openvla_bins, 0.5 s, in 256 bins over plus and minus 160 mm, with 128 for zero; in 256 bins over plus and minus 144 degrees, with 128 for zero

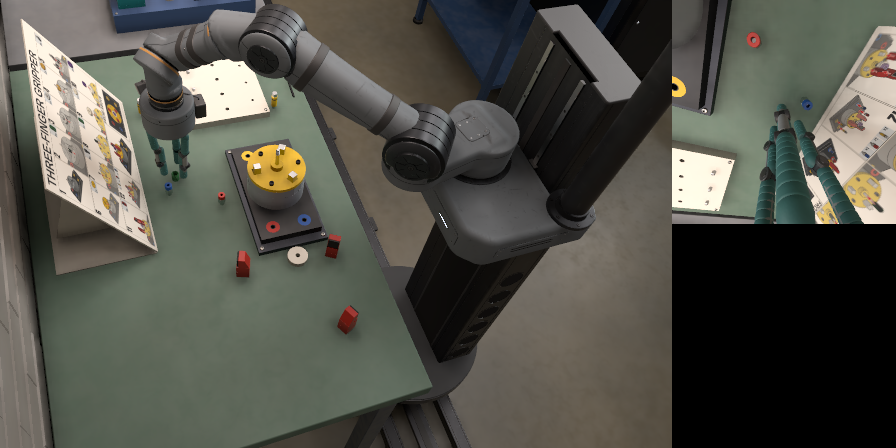R -341 -122 1363, -13 56 82, -10 82 -57, 32. Base. Camera 1138, 12 -56 -82

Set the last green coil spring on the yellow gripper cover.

125 136 139 128 128 128 63 128 128 128
